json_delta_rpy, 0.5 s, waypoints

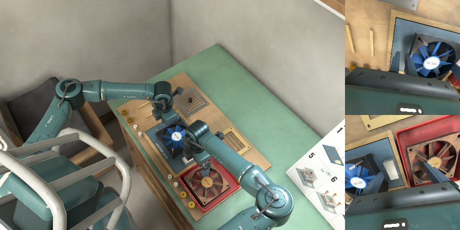R 442 -97 861, -1 -2 -100, -45 -89 2, 108. L 528 84 861, 2 2 -100, -44 -90 -2, 14. Base. Camera 39 -272 1854, 45 30 -84, 51 -86 -3

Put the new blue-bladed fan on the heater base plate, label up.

{"right": {"position": {"x": -0.7, "y": -1.6, "z": 0.7}, "rotation": {"roll": 1.0, "pitch": -0.6, "yaw": 0.0}, "grip": 1.00}, "left": {"position": {"x": -0.1, "y": -0.8, "z": 0.8}, "rotation": {"roll": -1.0, "pitch": 0.5, "yaw": -0.5}, "grip": 0.15}, "base": {"forward": -0.2, "left": 0.0, "turn_left": 0.0}}
